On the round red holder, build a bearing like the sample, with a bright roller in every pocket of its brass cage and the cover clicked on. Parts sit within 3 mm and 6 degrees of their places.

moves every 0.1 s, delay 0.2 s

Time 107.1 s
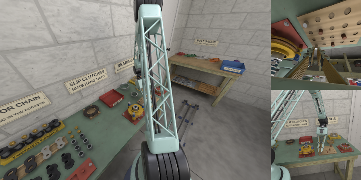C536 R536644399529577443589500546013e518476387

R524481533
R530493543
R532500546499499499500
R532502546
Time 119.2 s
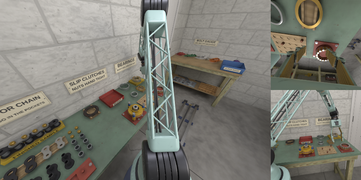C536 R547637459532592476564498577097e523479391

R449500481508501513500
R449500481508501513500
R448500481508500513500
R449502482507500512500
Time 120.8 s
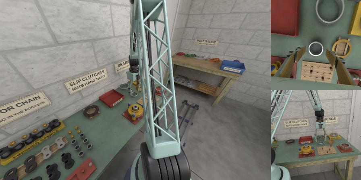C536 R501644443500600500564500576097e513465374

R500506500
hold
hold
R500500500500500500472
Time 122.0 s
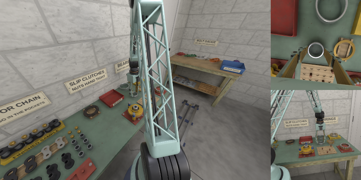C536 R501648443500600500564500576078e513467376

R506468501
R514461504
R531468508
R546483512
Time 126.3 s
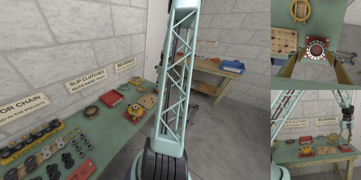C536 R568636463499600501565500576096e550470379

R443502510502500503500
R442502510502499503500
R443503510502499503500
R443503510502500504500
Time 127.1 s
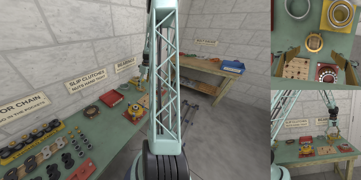C536 R522638471495600505564500577143e526471382

R443502510502500504500
R443503510502500504500
R443503509502500504500
R443503510503499504500
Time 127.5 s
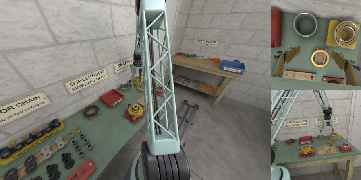C536 R499639475492599507565499576143e515473384

R448504509503499504500
R455506508502500504500
R470510506
R484513503
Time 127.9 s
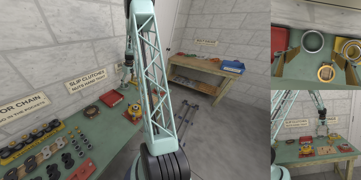C536 R477640478489599510564499577143e504476386

R495510501
hold
hold
hold
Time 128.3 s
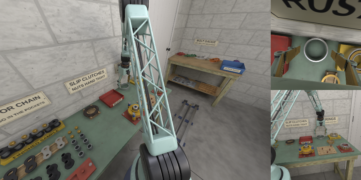C536 R470644479487599511564500577143e502479388

R500508501
R500515501
R500519501
R500514500
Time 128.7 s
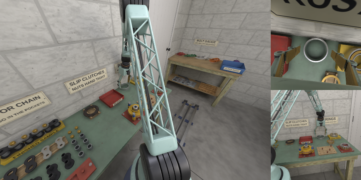C536 R470646480487599511564500577143e501480390

R500507500
R500503500
hold
R500500500501500500472
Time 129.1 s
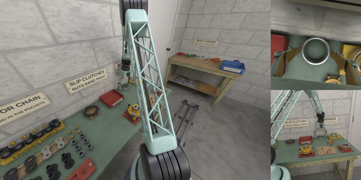C536 R470651480487599511564500577143e501482391

hold
hold
hold
hold
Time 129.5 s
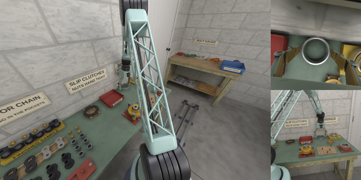C536 R470651480487598512564500577137e501482391

hold
R500499500
R501492500
R502482499
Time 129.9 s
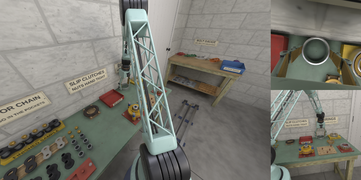C536 R470651480487598512564500577123e501482391

R506468497
R513459495
R529465493
R544477492
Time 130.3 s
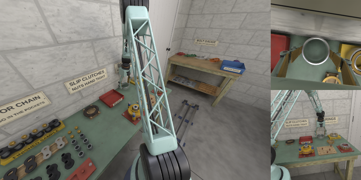C536 R472643479487598512564499577123e504476385

R553491491
R555496490
R555498491
R555498491
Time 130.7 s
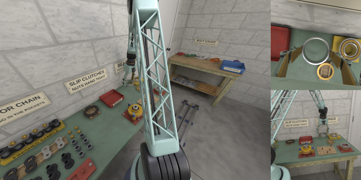C536 R490635476485598512564500577123e516470381

R555498490
R555499490
R555499491
R555499491499500499500
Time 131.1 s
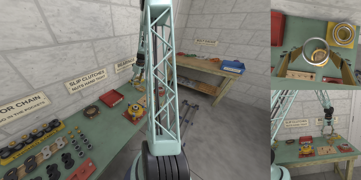C536 R512635472485598512564500577123e528468378

R555498491
R555498491
R555498490
R555499490
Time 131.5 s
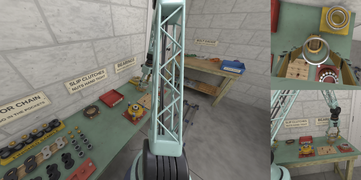C536 R535635468485598511564501577123e541467377

R554498490
R553498491
R550499492
R544499493
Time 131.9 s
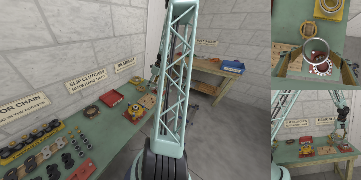C536 R557635464485598511564501577123e553467375

R532498495
R521498496
R510498498
hold
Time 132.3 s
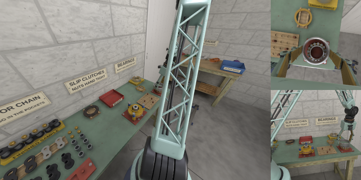C536 R573635462485598511564501577123e561468373

hold
hold
R500503500
R500507500
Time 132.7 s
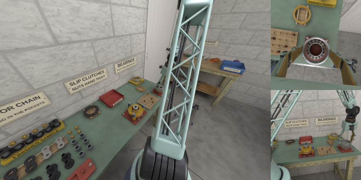C536 R575636461486598511564500577123e561468373

R500510500
R500508500
R500508500
R500508500
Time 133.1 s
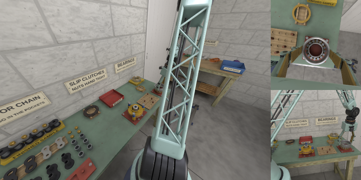C536 R575639461486598511564500577123e562470376

R500508500
R500507500
R500506500
R500506500500500500511
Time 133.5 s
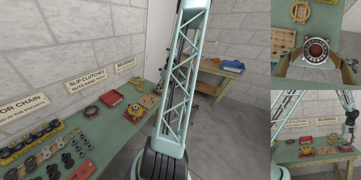C536 R575643461486598511564500577123e562472378

hold
hold
hold
hold
